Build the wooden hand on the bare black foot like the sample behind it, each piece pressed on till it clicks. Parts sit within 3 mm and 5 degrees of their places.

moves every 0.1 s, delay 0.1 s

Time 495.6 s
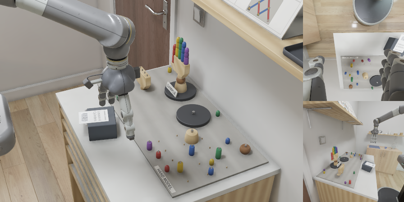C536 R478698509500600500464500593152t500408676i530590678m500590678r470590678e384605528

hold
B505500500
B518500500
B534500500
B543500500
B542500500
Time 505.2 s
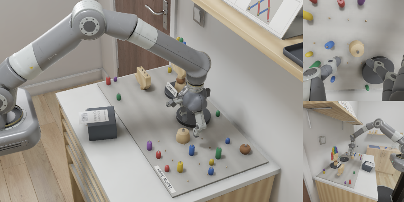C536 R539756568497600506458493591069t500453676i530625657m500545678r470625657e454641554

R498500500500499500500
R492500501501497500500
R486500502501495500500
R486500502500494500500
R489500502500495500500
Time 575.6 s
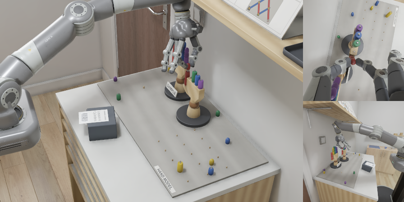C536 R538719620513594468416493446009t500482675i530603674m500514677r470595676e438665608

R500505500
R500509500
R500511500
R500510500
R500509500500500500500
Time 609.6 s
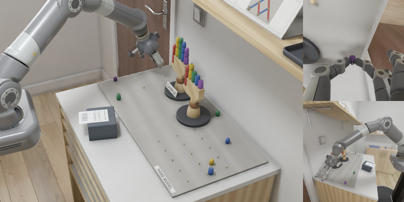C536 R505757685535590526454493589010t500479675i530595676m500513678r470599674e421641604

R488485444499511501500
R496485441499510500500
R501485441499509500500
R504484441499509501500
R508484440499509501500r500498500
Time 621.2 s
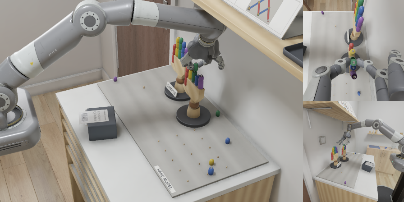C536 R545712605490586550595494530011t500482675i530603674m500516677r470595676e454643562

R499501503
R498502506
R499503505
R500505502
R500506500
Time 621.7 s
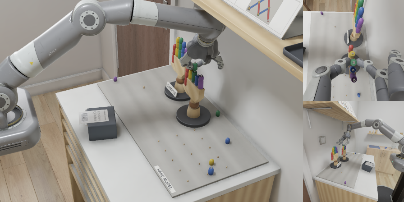C536 R544713606490586550595493530011t500482675i530603674m500516677r470595676e453643563

R500505500
hold
hold
hold
R500504500
R500507500
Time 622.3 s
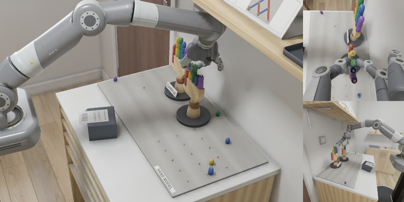C536 R544715606490586550595493530011t500482675i530603674m500516677r470595676e454643563

R500510499
R500513500e500503505
R500512500
hold
hold
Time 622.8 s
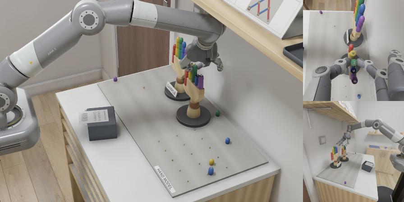C536 R544716606491586550595492530011t500482674i530603674m500516677r470595676e453643564

R500506500t500520491i500504497m500468484
R500501500t500507498i500502499m500488496
R500500500500499501500t500499500i500501500m500501500
R500498499t500498500m500502500
R500489498500501500500t500497500m500502500
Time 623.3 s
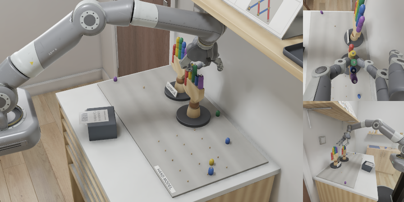C536 R544715606490586550595493531014t500481675i530602674m500518678r470595676e453644563

R500479495500505500500t500496500i500499500m500503500
R503481481500514500500t500489500i500511493m500510500r500514493
R508493465500523500500t500491500i500514491r500520489
R513505454500524500500i500513491r500520488
R516514451500521500500t500496501i500508494r500516489
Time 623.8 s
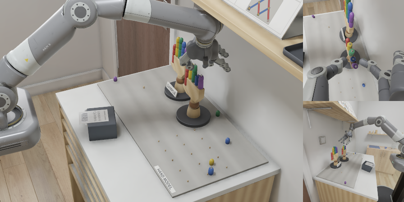C536 R547709595502586551600493506033t500471675i530613667m500527678r470610669e448636561

R517521451500516500500i500508493r500511491
R516524451500513500500i500508493r500507494
R513526451500512500500r500503497e508507490
R510527452499513499500r500503497
R505528453499516499500
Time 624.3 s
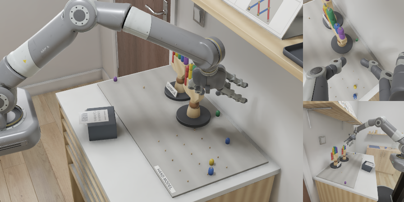C536 R556723565518586548597494475037t500468676i530620661m500529678r470620661e451637553

R500529452500520500500i500505496
R495530453500524500500r500503497
R492530454499527500500
R491531456499528500500r500503497
R492532457499528500500r500506494
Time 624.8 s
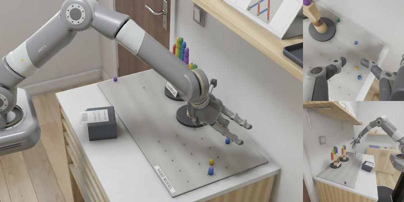C536 R554738542535586537579494439037t500468676i530624657m500529678r470618663e449634551

R495533460499526500500e503505506
R497532465499523500500e507510506
R499528475499516500500e508511504
R500521486499509500500
R500511494499505500500
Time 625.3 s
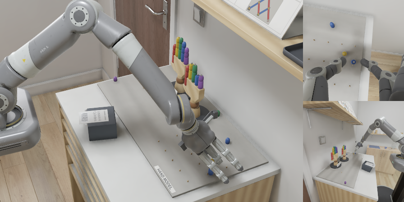C536 R553756522547586519547494412037t500468676i530625657m500529678r470619662e452639552

R500503499
R500500501
hold
hold
hold
R500513501t500505500m500496501
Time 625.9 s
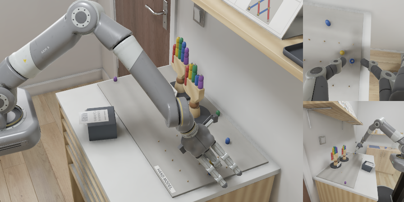C536 R553756522547586518546493411037t500468676i530625657m500529678r470619662e452639553

R501526501
R501529500t500505500m500496500
R500522500t500505500m500494500
R500513500t500505500m500494500
R500506500t500505500
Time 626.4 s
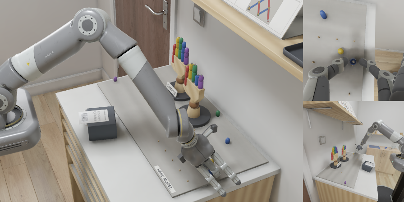C536 R553768522547586518546494411026t500474676i530625657m500524678r470619662e457644551

R500502500t500505500m500494500
Rt500505500m500494500
Rt500505500m500494500
Rt500505498i500499500m500492497
Rt500515494i500496503m500476489r500503498
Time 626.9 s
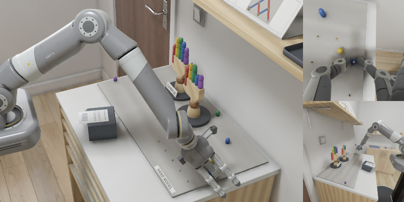C536 R553769522547586518546493411015t500480676i530625657m500518679r470619662e457645551

Rt500525488i500493506m500462478r500499501
R500498500t500528486i500492506m500459475r500495504
R500487501501502500500t500528486i500492506m500458475r500492506
R500475505500505500500i500492506r500492506
R502467517500512500500i500492505r500494505
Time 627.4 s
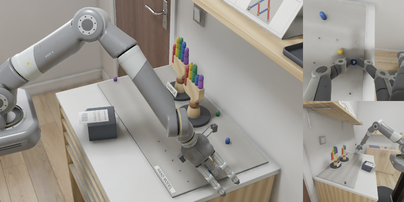C536 R553765522548586517544494410011t500482675i530615665m500516678r470614666e456644551

R504465530500520500500i500492505r500493504
R504467534500522500500i500492505r500496503e476491554
R503469534499522500500i500492505e477499557
R503471533499522501500i500492505r500503498e477506556
R501471535500522500500i500491504e476514557
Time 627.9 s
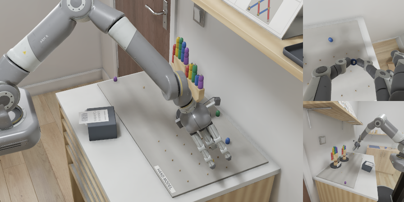C536 R555747538550586499508494401011t500482675i530603672m500516678r470606672e445637574

R498471537500522500500
R498470540499523500500i500495502
R499468543499525500500
R503468545499526500500
R510470542499525501500
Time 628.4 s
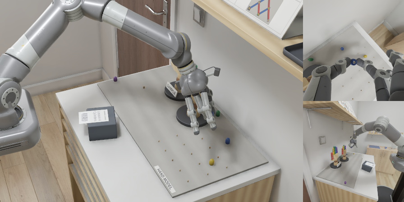C536 R554730558545586478465495407011t500482675i530595676m500516678r470606672e432649603

R515473539500524501500
R515478534500522500500
R511482530500518500500
R508484527500516501500
R505484528500515501500
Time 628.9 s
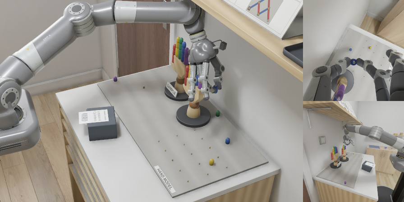C536 R560717578532586461430494429011t500482675i530594676m500516678r470606672e438666608

R494485536500514500500
R481486542500513500500
R475491538500508500500
R476498527500504501500
R480502519
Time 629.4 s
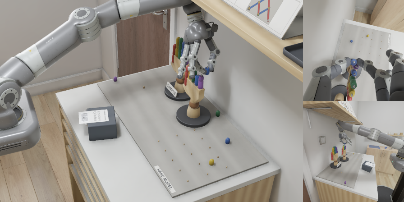C536 R552710597524586455416494445011t500482675i530594676m500516678r470606672e443670605

R485504513
R491508507
R495510503
hold
hold
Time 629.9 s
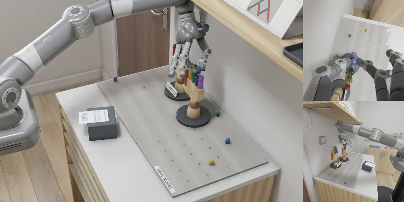C536 R546713602522586455416494446011t500482675i530594676m500516678r470606672e436670612

R500500500
R500500500
hold
R500501500
R500503501e499506502
R499506501
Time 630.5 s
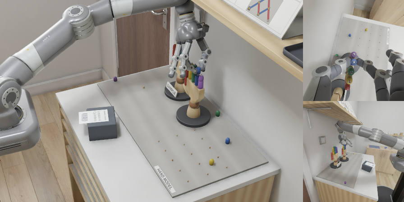C536 R546714602522586455416494446011t500482675i530594676m500516678r470606672e436671612

R499508500
R500505500
R500502500
hold
hold
R500504500
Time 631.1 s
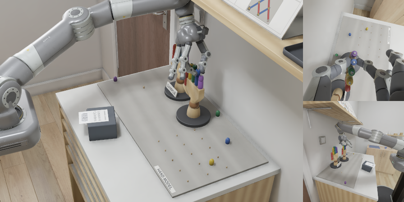C536 R546716602522586455416494446011t500482675i530594676m500516678r470606672e436673613

R500507500
R499510500
R500513500
R500513500
hold
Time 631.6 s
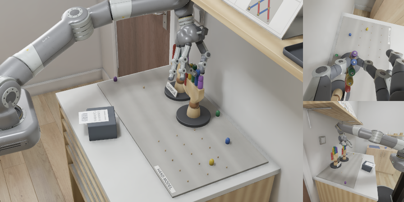C536 R546717602523586454416494446011t500482675i530594676m500516677r470606672e435673613

hold
R500506500t500514494m500477490r500501499
R499501500500500500500t500499500m500499500r500501500
R499500499t500499500m500501500
R500498499t500498500m500502500r500502499
R502489495500502500500t500498500m500503500
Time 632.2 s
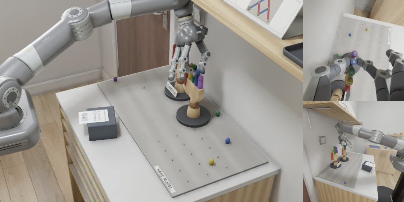C536 R546716602523586454416494446015t500479675i530594676m500517678r470605672e434673614

R504480488500504500500t500493500i500509496m500509500r500506496
R508486469500509500500t500489500i500519490m500510500r500511492
R508498453500513500500t500492500i500520489r500509493
R492508457500512500500i500516489r500510493
R472510470499510500500i500512491r500510492
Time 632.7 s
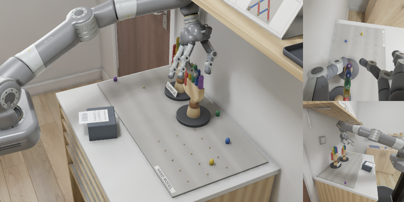C536 R548712587516586451409494459034t500470675i530613667m500528678r470615665e439671609

R455509487498506499500i500509492e461502533
R448509500i500507494e447504538
R443509510498500500500r500502498
R441509518498498500500i500505496
R442511523499497501500
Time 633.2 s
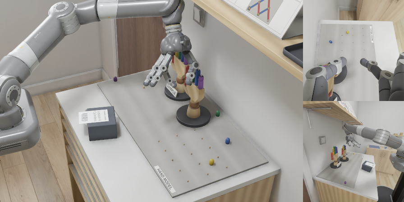C536 R526716583514585449406495465036t500469675i530621661m500528678r470624658e418672624

R444512528499497501500
R448514533498497501500i500501499
R452517538498497501500
R459520543499497501500
R465522547499496500500
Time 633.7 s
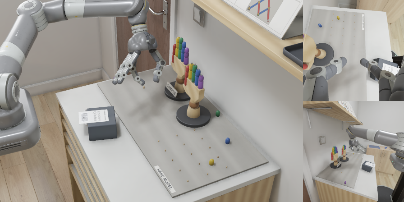C536 R497724599518584449409495460036t500469675i530625657m500529678r470624657e386676634

R472524550499496500500
R478525553499497501500
R483526554499498501500
R486526554500498500500
R486524554500497500500
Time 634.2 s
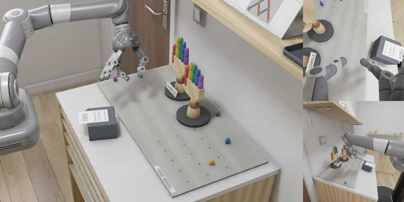C536 R482738630521582448411494454036t500469675i530625657m500529678r470624657e373688637

R484522554500497500500
R481521555500497500500
R476519554501497500500
R472516550501497500500e500511500
R469514546500497500500e499511499
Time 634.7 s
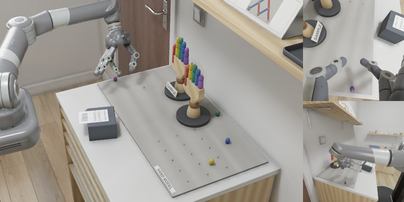C536 R472749657524582448413494450036t500469675i530625657m500529678r470624657e374693637

R472513538500497500500e500510500
R480513526
R489511513501499501500
hold
hold
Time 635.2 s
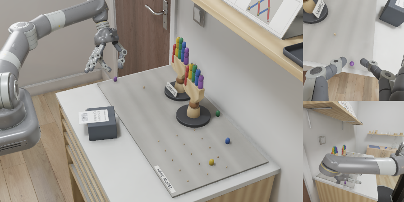C536 R460756674527581448415494447036t500469675i530625657m500529678r470624657e375699637

R500500500
hold
R500508500501499499500t500504500m500495500
R500521499502498497500
R499529499502497496500m500495500
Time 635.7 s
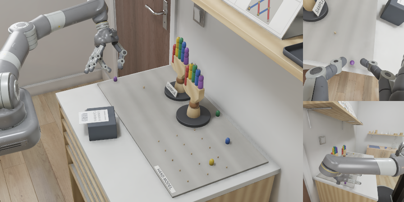C536 R460758675527582450416495446035t500470675i530625657m500528678r470624657e374699637

R499528500502497496500t500504500m500495500
R500519500502497497500t500504500m500495500
R500510499m500495500
Rt500504501m500495500
R500501500t500504501m500495500
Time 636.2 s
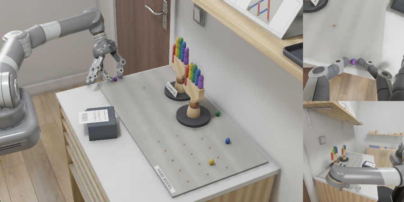C536 R460770675534582453418501442021t500476675i530625657m500520678r470625657e367708636

Rt500504500m500495500
Rt500505500m500495500
Rt500502499m500499499
Rt500511496i500497503m500484493r500497503
Rt500521491i500493506m500469484r500493506
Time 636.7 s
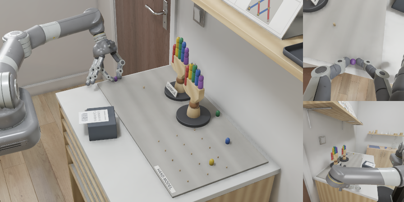C536 R460770675534582454418501442013t500479676i530625657m500516679r470625657e367708636

R501494499500501501500t500523489i500493506m500465480r500493506
R502483499499502502500t500518492i500492506m500473486r500492506
R511475490497503503500t500511495i500492506m500481491r500492506
R527472473497503504500t500510496i500492506m500482492r500492506
R538472462498502504500t500513494i500492505m500477489r500492505
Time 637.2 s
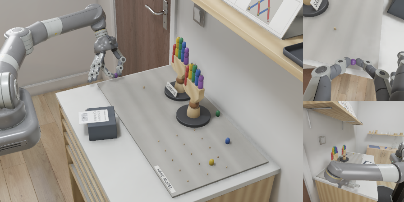C536 R461764673531582451417498444010t500481675i530615665m500515678r470615665e371703637

R539472460t500513495i500492505m500480491r500492505
R536472462t500515494i500492505m500476488r500492505
R535471464t500518492i500492505m500472485r500492505e510488499
R535469464500499499500t500521491i500493504m500468483
R535468465t500523489m500464480
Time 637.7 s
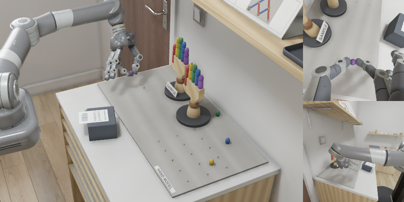C536 R482748652527582449416494446010t500481675i530604672m500514677r470603673e378694637

R532465466t500526488m500461477
R532462468i500498501
R531461469t500525488i500498501
R530462468
R530464466
